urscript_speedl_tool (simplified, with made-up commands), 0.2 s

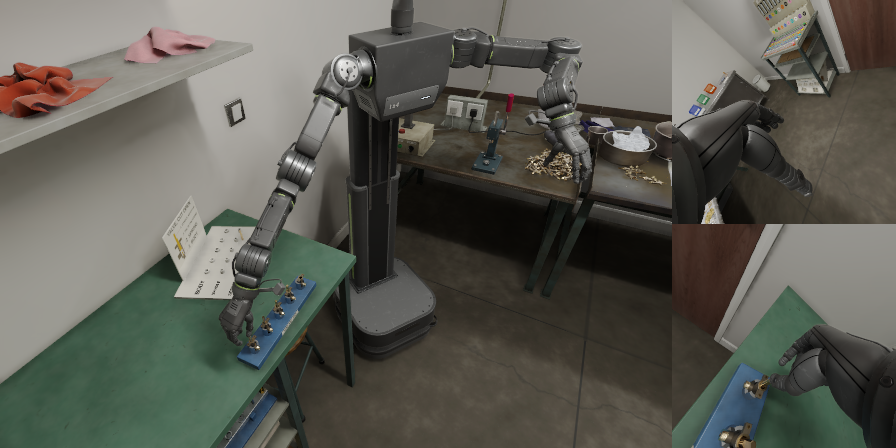R -275 779 523, 0 100 0, -56 0 -83, 6, tips 13 27 104, 12 55 105, 6 36 62, -8 34 55, -18 33 50. L 580 564 865, 0 100 0, -44 0 90, 81, tips 13 10 103, 18 -89 104, 3 -90 105, -11 -90 102, -24 -88 86. Base. Camera 880, -4 64 77, 100 6 0

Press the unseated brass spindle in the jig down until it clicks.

right: speedl(in_tool([-0.003, 0.001, 0.005, -0.01, 0.00, 0.00]), a=5)
right: rq_move(225)
right: set_thumb([0.000, -0.006, 0.001])
right: set_index([0.000, 0.000, 0.000])
right: set_middle([0.000, 0.000, 0.000])
right: set_ring([0.000, 0.000, 0.000])
right: set_little([0.000, 0.000, 0.000])
left: speedl(in_tool([-0.002, 0.000, 0.000, 0.00, 0.00, 0.00]), a=5)
left: rq_move(0)
left: set_thumb([0.000, 0.000, 0.000])
left: set_index([0.000, 0.000, 0.000])
left: set_middle([0.000, 0.000, 0.000])
left: set_ring([0.000, 0.000, 0.000])
left: set_little([0.000, 0.000, 0.000])
set_base([0.000, 0.000, 0.00])
